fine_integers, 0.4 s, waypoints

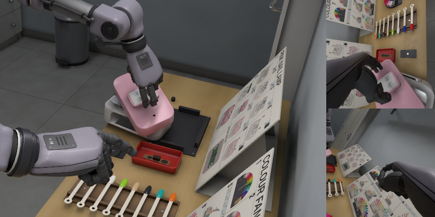R 329 -201 293, 35 33 -88, 64 60 48, 0, tips 32 78 95, 26 110 122, 5 41 64, -11 37 59, -27 36 54. L 221 306 158, -8 50 -86, -71 58 40, 68, tips 15 -6 124, 24 -89 126, 5 -89 126, -11 -40 66, -27 -38 60. Base. Camera 540 -684 759, -21 82 -53, 95 30 10
32926,-20054,29266,11414,26254,6733,0,3246,7779,9479,2643,11006,12178,500,4052,6379,-1122,3736,5858,-2680,3598,5430,22089,30570,15836,-11536,26744,7615,6837,1463,-553,12442,2434,-8911,12571,500,-8868,12550,-1132,-4015,6578,-2705,-3764,5962,0,0,0

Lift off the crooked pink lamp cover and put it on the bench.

32920,-20016,29255,11416,26253,6736,0,3244,7862,9474,2673,11018,12174,500,4054,6370,-1112,3717,5836,-2673,3602,5423,21907,32217,13941,-11633,26854,7035,6602,1550,-635,12448,2402,-8678,12573,500,-8725,12550,-1132,-4016,6656,-2705,-3715,5990,-15,6,4
